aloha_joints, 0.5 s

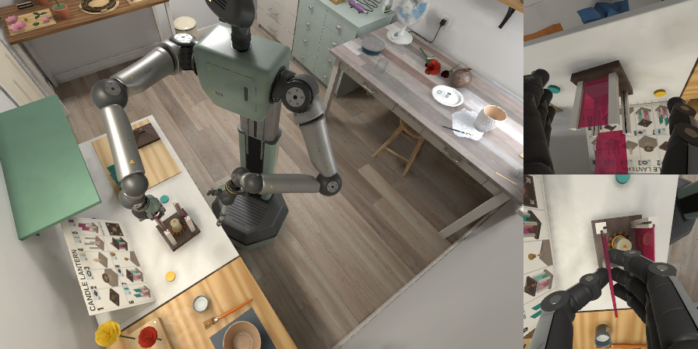R joints 102 8 -127 71 -71 27 -4, 572 -124 1067, -17 -12 -98, -90 43 10, 0, tips 0 -9 144, 23 5 147, 0 6 147, -23 7 147. L joints 24 41 -57 124 -55 -53 -14, 403 47 969, 35 -37 -86, 76 65 4, 126, tips 0 76 145, 23 -74 147, 0 -74 147, -23 -74 147. Torso joints 922. Base. Camera 819 434 2105, -49 -21 -84, -44 90 3
[0.417, 0.715, -1.003, 2.163, -0.956, -0.918, -0.241, 1.00, 0.000, 0.076, 0.145, 0.023, -0.074, 0.147, 0.000, -0.074, 0.147, -0.023, -0.074, 0.147, 1.772, 0.135, -2.212, 1.242, -1.244, 0.477, -0.069, 0.00, 0.000, -0.009, 0.144, 0.023, 0.005, 0.147, 0.000, 0.006, 0.147, -0.023, 0.007, 0.147, 0.922, 0.000, 0.000, 0.000]

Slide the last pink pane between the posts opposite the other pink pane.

[0.418, 0.715, -1.003, 2.163, -0.956, -0.917, -0.241, 1.00, 0.000, 0.076, 0.145, 0.023, -0.074, 0.147, 0.000, -0.074, 0.147, -0.023, -0.074, 0.147, 1.684, 0.110, -2.235, 1.177, -1.196, 0.438, -0.076, 0.00, 0.000, 0.005, 0.137, 0.023, -0.003, 0.143, 0.000, -0.003, 0.142, -0.023, 0.000, 0.144, 0.922, 0.000, 0.000, 0.000]
